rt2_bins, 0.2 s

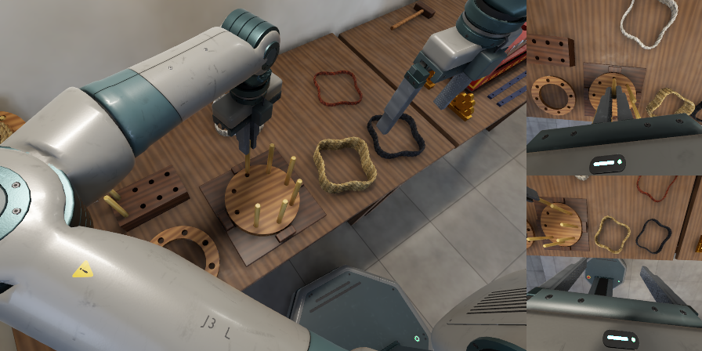R 438 -58 302, 0 0 -100, 0 -100 0, 128. L 579 214 171, 0 0 -100, 34 -94 0, 11. Base. Camera 267 362 701, 39 -24 -89, -45 -89 5

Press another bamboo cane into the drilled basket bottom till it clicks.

0 128 128 128 128 128 128 0 128 128 128 128 128 128 255 128 128 128
